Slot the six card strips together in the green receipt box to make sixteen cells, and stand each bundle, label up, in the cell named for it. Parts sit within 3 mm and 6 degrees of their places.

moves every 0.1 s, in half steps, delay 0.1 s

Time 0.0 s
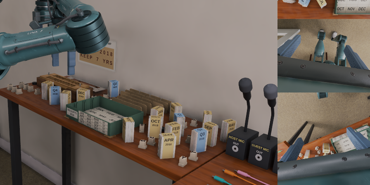C518 R443574533501600500444500583110e471531464 L410567608501600500557500418110e346524646

hold
B503498502
B512494507
B525489515
B537484522
B547479528
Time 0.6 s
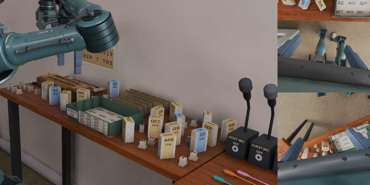C518 R449574537501600501441500581110e477531467 L414567611501600500560499420110e348524646

B554476532
B558474535
B559474535
B557475534
B553477532
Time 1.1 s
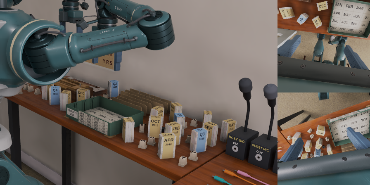C518 R478574555501600500432500573110e512531488 L434567625501600500569499427110e363524651

B545480527
B535484521
B523489514
B511495507
hold
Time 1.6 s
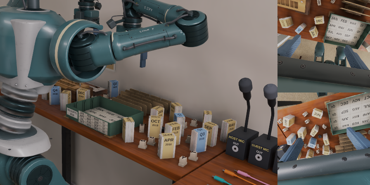C518 R496574569500600500426500567110e539531508 L446567635501600500574500433110e375524657

hold
hold
hold
hold
hold
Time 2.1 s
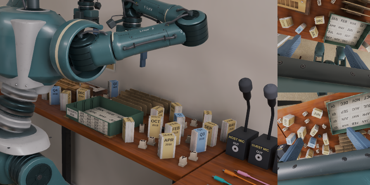C518 R495574569500600501426500567110e538531508 L446567635501600500574500433110e375524657

hold
R500508500e500508500 L500508500e500508500
R500524500e500524500 L500524500e500524500
R500540500e500540500 L500540500e500540500
R500548500e500548500 L500548500e500548500
R500550500e500548500 L500550500e500548500
R500542500e500544500 L500542500e500544500
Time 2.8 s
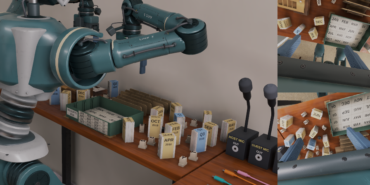C518 R495581569501600500426500567110e539539508 L446575635501600500574500433110e375531657

R500528500e500532500 L500528500e500532500
hold
hold
hold
R500502500
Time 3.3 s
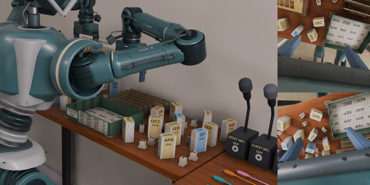C518 R495587569500600501426500567110e538545508 L446581635501600500574499433110e375538657

L500502500
R501504504500504500460 L495504504
R502510516500512500460 L485510513
R504520536500526500460 L469520528
R507536564500544500460 L444534549
R511550586500562500460 L423546567
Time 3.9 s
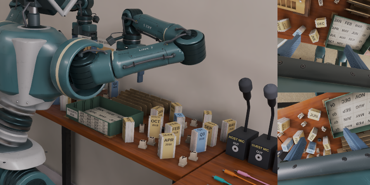C518 R496589572500600501433500574090e539545511 L443583638501600500574500433110e371540657

R513560605500576500460 L410554576498500501500
R515564615500584500460e482510587 L405556577e403548480
R516568620500586500460 L409554575500500503500
R516568620502586499468 L423544564
R515568618502586499500 L446532545
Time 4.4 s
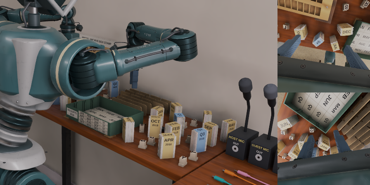C518 R500605599500600499493501600045e535549533 L421596656501600500574499433110e347553654

R517566614502584499500 L470518527
R515560605503576500500 L487508512
R512550591503564500500
R509534563502544499500
R504518536502526499500
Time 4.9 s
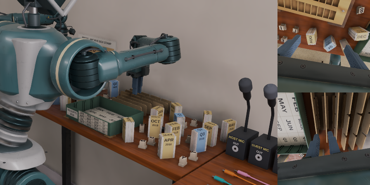C518 R504621626500600500558500581022e525557555 L413601663500600500574500433110e341557652

R502508516
hold
hold
R518504521
R535510541502500499500
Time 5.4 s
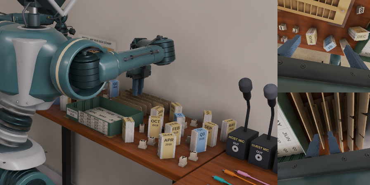C518 R504624631500600500567500574022e522559558 L413601663500600500574500433110e341557652

R539522546
R530532537
R518542521
R507548510
R502540503
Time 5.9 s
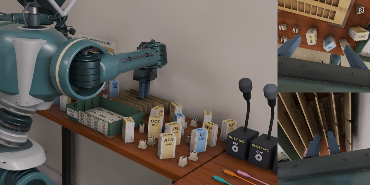C518 R512630640501600500567499574022e516564565 L413601663500600500574500433110e341557652

R501526502500500500478
R500512500
hold
hold
hold
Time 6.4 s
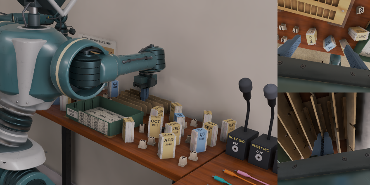C518 R512636640501600500567499574003e515568566 L413601663500600500574500433110e341557652

hold
R500498500
R500484500
R500466500
R500444500
R496430495
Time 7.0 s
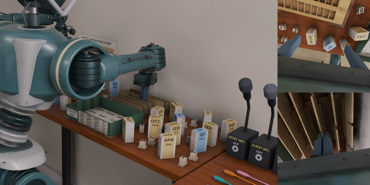C518 R512632640501600500567499574002e516565565 L413601663500600500574500433110e341557652

R478426477501500502500
R456436450
R433464423501500502500e546456444
R417490404e545468440
R409506396500500503500
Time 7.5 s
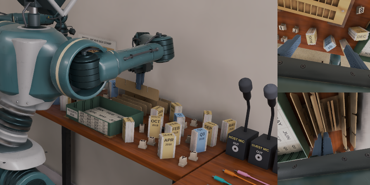C518 R502617629500600502567498574002e525554554 L413601663500600500574500433110e341557652

R407506394501500504500
R407506394
R409506396500500503500
R412506401501500504500
R421506409
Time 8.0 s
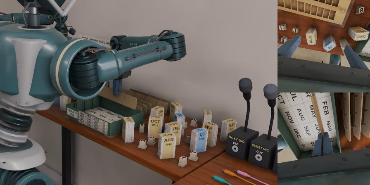C518 R480618605498600504567498574002e530552546 L413601663500600500574500433110e341557652

R441504434e499486498
R462504458e495488504
R481502481e498498504
R492502493e500502503
hold
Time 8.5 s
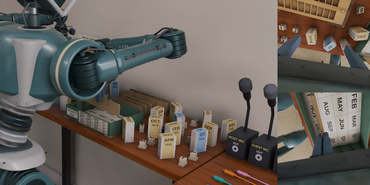C518 R466619590496600504567499574002e530550546 L413600663500600500574500433110e341557652

hold
R498510501
R498522501501500502500
R500524500
R502518499
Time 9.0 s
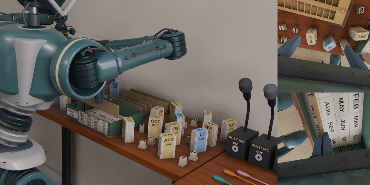C518 R466621590496600504567499574002e530551546 L413601663500600500574500433110e341557652

R503512498
R505508496
R503510498
R502514499
R500518500499502498500
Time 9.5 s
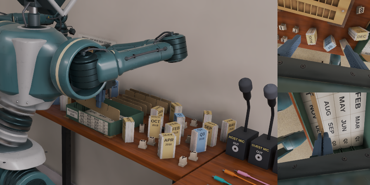C518 R467625590495600505567499574002e530554546 L413601663500600500574500433110e341557652

R500518500498502497500
R500512500
hold
hold
hold
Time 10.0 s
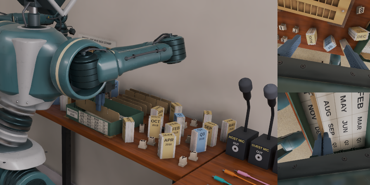C518 R467628590497600504568499574002e530555547 L413601663500600500574500433110e341557652

R500512500498500497500
R497522500495498494500
R498530501
R498532501499500498500
R500530500
R500524500
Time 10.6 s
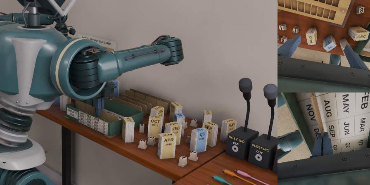C518 R466634590500600501567499574002e528558551 L413601663500600500574500433110e341557652

R500514500
hold
hold
R500500500
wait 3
R500500500500500500520
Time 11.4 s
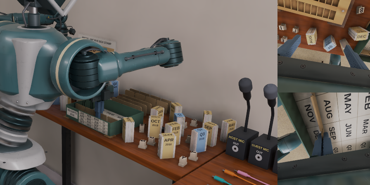C518 R466636590500600501567499574002e528559551 L413601663500600500574500433110e341557652

hold
hold
hold
hold
hold
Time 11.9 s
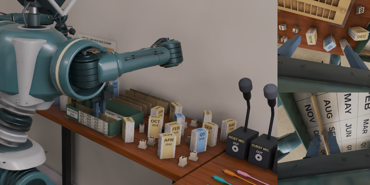C518 R466636590500600501567499574022e528559551 L413601663500600500574500433110e341557652

R500498500
R500490500
R500478500
R500462500
R505456506
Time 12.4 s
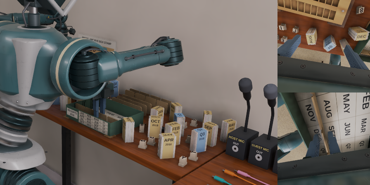C518 R466632590500600501567499574022e528557550 L413601663500600500574500433110e341557652

R521456525
R544464550
R566480576
R582492594
R586498600502500499500
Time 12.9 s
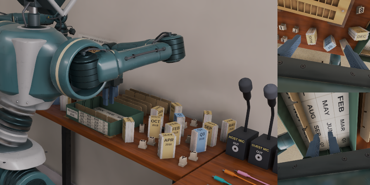C518 R479624604500600501567499574022e529555549 L413601663500600500574500433110e341557652

R587498602e485504523
R588498599
R585496599
R579500591
R567500577503500498500
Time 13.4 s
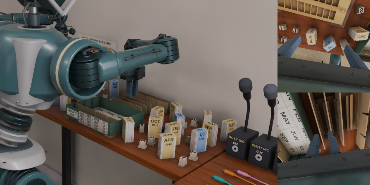C518 R502624629501600501567499574022e523558557 L413601663500600500574500433110e341557652

R548500554
R528498534
hold
hold
R500502500
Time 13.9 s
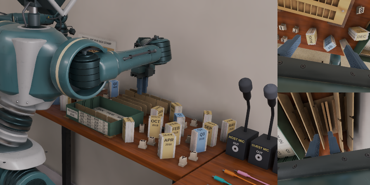C518 R509624637502600502567497574022e519560562 L413601663500600500574500433110e341557652

hold
R507502510
R523506528
R536514543
R538526542
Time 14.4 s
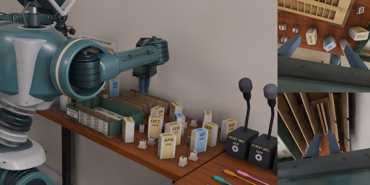C518 R514625642502600502567497574022e515562566 L413601663500600500574500433110e341557652

R528536531
R515544517
R505544506
R502536503
R501522502500500500478
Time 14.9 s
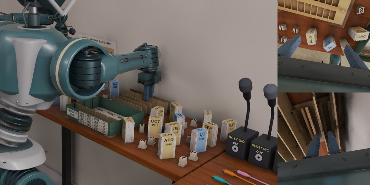C518 R518634646502600502567497574022e510568570 L413601663500600500574500433110e341557652

hold
R500502500
hold
hold
hold
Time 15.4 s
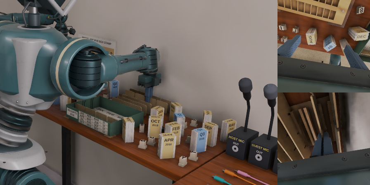C518 R518636646502600502567497574002e509570571 L413601663500600500574500433110e341557652

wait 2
R500494500502500499500
R501480502
R503460500503500498500
R500438500
R493426490
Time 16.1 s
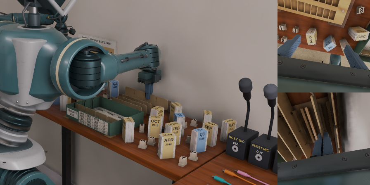C518 R518631646503600503567495574002e510567570 L413601663500600500574500433110e341557652

R473430470498500501500
R452446446497500502500
R434472427498500504500
R422494411499500506500
R414504404499500506500e546480441
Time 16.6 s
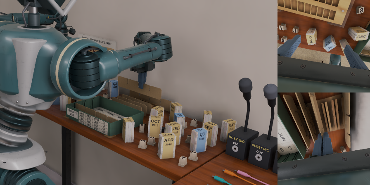C518 R507617635502600503567496574002e520557561 L413601663500600500574500433110e341557652

R411506399499500506500
R411506399
R412506401501500504500
R417506407
R426506420
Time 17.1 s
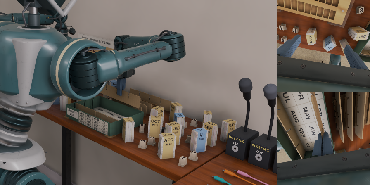C518 R482618607498600505567497574002e530552546 L413601663500600500574500433110e341557652

R447504442500500503500
R467502465
R484502485
hold
hold
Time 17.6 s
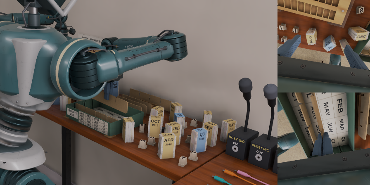C518 R474619599497600505567498574002e530552545 L413601663500600500574500433110e341557652

hold
R502512499
R500522497498500501500
R502524499
R501518502
R503512498e500502500
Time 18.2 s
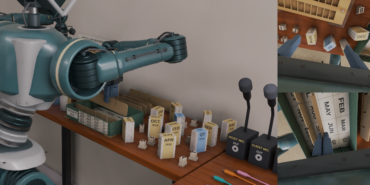C518 R474622598496600504567499574002e530554546 L413601663500600500574500433110e341557652

R504508495e502496496
R505510496
R502512499
R502518499
R500520500499500498500
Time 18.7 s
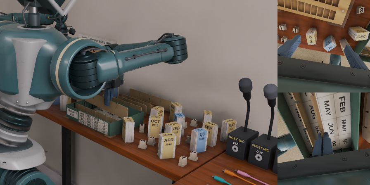C518 R474625598496600504567499574002e531554545 L413601663500600500574500433110e341557652

R500514500
hold
hold
R500512500496500495500
R498522501495500494500
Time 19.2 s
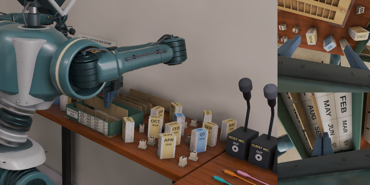C518 R474628598497600504567499574002e530556547 L413601663500600500574500433110e341557652

R498530501496500495500
R500530500
R500530500
R500524500
R500514500
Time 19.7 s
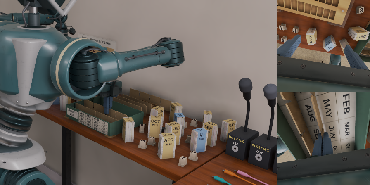C518 R474635598500600501567499574002e529559550 L413601663500600500574500433110e341557652

hold
hold
R500502500500500500520
hold
hold
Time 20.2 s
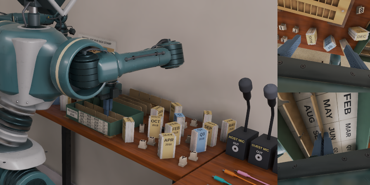C518 R474637598500600502567499574012e529560550 L413601663500600500574500433110e341557652

hold
hold
R500492500
R500480500
R500466500
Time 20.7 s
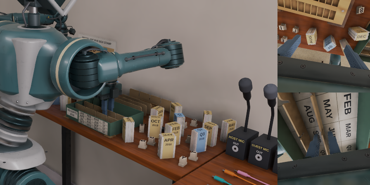C518 R474636598500600502567499574022e529560550 L413601663500600500574500433110e341557652

R502456503
R517454520502500496500
R535458541507500492500
R561474569512500489500
R583488593517500485500e493490508
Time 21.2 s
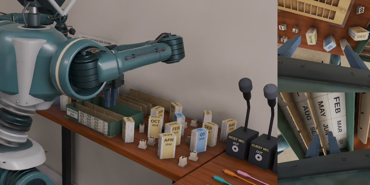C518 R479625604504600505567494574022e529554549 L413601663500600500574500433110e341557652

R594496607518500484500e489498516
R595498609520500483500e487502519
R594500607520500483500
R597496608520500483500
R589496601518500484500
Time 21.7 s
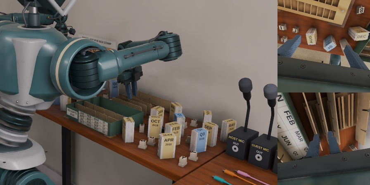C518 R504624631518596520565473571022e525555554 L413601663500600500574500433110e341557652

R579498591517500485500
R558500569513500488500
R538498544510500490500
R517500523
hold
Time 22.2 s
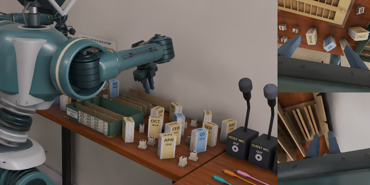C518 R519623648528591530561459568022e521558560 L413601663500600500574500433110e341557652

hold
R500500500
hold
R506508508
R509518516501498502500
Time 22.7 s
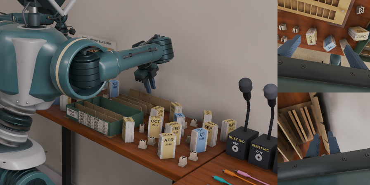C518 R520623649529591530561458567022e521558560 L413601663500600500574500433110e341557652

R512528516
R513532515
R511534512
R507532510
R505524506
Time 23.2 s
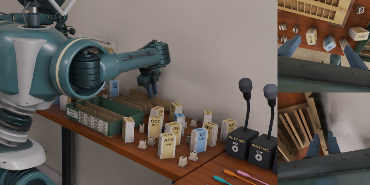C518 R523631653528591531561459568022e519563563 L413601663500600500574500433110e341557652

R502516503500500500478
R501510502
R500504500
hold
hold
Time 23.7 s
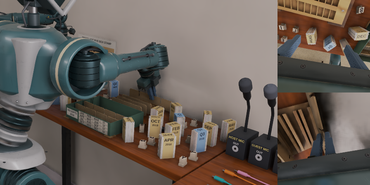C518 R523634653527591530561459568007e518566564 L413600663500600500574500433110e341557652

hold
R506500505503500498500
R509494508507500492500
R511484512512500489500
R511472512
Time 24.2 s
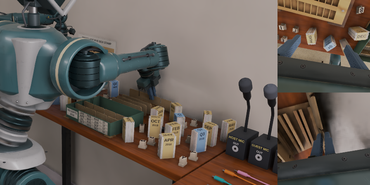C518 R523634653528591531561458568007e518565563 L413601663500600500574500433110e341557652

R509460508506500495500
R506442501502500499500
R497428492498500501500
R462434458491500512500
R433446425484500519500e526452464
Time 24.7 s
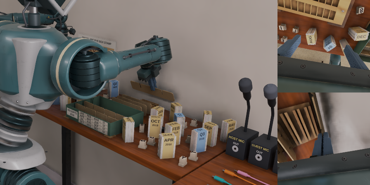C518 R522621652528591531560458567002e519559562 L413601663500600500574500433110e341557652

R415470401481500521500
R405490391478500521500
R400504385479500523500
R401506386479498523500
R406506393479498523500
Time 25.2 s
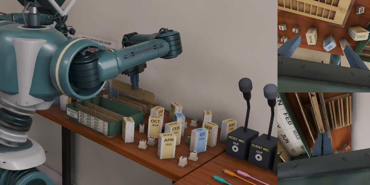C518 R499616626511598517566480572002e526551551 L413601663500600500574500433110e341557652

R415504401480500520500
R437504427486500515500e508500487
R457502452490500510500e504496492
R479502475
hold
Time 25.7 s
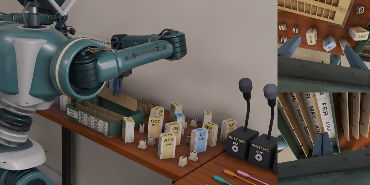C518 R482617607497600505567498574002e530551546 L413601663500600500574500433110e341557652

hold
hold
R500512500
R499522498
R499524498
R500518500
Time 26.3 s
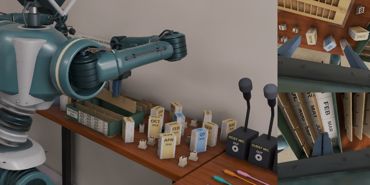C518 R482619607497600504567499574002e530552546 L413601663500600500574500433110e341557652

R503512498
R505508496
R505510496
R502514499
R502518499
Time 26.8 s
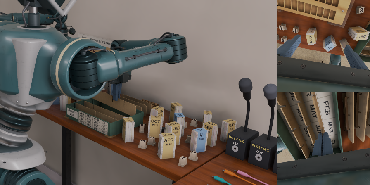C518 R482623606497600505567499574002e531554546 L413601663500600500574500433110e341557652

R500520500497500500500
hold
R502506499499500498500
hold
hold
